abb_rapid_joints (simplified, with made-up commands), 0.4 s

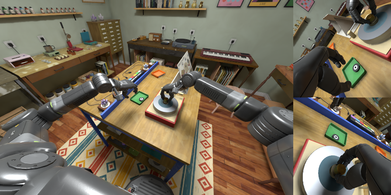R joints 84 12 -85 68 89 -54 -11, 543 68 132, 1 0 -100, 43 90 0, 21, tips 15 30 124, 24 66 125, 6 66 125, -10 42 57, -22 41 52. L joints 35 65 -30 118 56 -56 9, 477 292 163, 31 5 -95, -83 50 -25, 44, tips 15 -17 124, 24 -77 125, 6 -76 125, -10 -40 66, -21 -39 60. Torso joints 329. Base. Camera 59 31 579, 69 25 -68, 34 -94 0
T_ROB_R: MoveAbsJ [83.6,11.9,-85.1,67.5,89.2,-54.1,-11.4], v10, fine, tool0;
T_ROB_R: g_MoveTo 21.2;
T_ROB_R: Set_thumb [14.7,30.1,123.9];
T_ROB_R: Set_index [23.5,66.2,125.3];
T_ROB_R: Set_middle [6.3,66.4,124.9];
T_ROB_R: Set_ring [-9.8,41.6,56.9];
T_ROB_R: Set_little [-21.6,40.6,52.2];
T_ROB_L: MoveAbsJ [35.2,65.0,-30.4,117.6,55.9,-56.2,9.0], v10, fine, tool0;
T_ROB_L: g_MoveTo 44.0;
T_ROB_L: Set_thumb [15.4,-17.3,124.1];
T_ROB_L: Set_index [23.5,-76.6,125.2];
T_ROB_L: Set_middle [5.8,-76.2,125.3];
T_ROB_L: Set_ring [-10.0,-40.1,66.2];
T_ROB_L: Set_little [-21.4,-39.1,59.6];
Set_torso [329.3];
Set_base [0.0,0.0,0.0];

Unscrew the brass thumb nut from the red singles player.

T_ROB_R: MoveAbsJ [81.8,2.0,-75.9,43.2,106.0,-72.7,-60.1], v300, fine, tool0;
T_ROB_R: g_MoveTo 6.2;
T_ROB_R: Set_thumb [16.1,41.3,121.1];
T_ROB_R: Set_index [22.4,58.7,123.3];
T_ROB_R: Set_middle [6.3,59.4,122.9];
T_ROB_R: Set_ring [-9.9,41.7,56.5];
T_ROB_R: Set_little [-21.3,40.7,52.2];
T_ROB_L: MoveAbsJ [35.2,65.0,-30.3,117.7,55.9,-56.3,9.2], v10, fine, tool0;
T_ROB_L: g_MoveTo 44.4;
T_ROB_L: Set_thumb [15.4,-16.5,124.3];
T_ROB_L: Set_index [23.6,-76.2,125.3];
T_ROB_L: Set_middle [5.8,-76.4,125.4];
T_ROB_L: Set_ring [-10.0,-40.1,66.3];
T_ROB_L: Set_little [-21.1,-38.8,59.8];
Set_base [-0.1,0.0,0.0];
